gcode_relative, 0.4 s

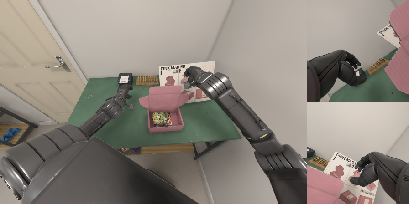R 574 91 320, 35 39 -85, 80 34 49, 25, tips 13 20 105, 18 57 105, 4 58 105, -10 58 102, -23 60 92. L 449 371 198, 61 13 -78, -70 -36 -61, 31, tips 13 -18 104, 18 -61 105, 3 -62 105, -10 -62 102, -23 -64 92. Base. Head 28 50. Camera 121 38 647, 56 30 -77, 47 -88 0

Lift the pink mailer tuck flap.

T1 G91 G1 X-8.2 Y15.9 Z-9.0 A-6.7 B-2.3 C2.1 S24.6
T2 G91 G1 X3.2 Y-14.7 Z-9.6 A2.1 B-1.7 C-1.7 S31.7
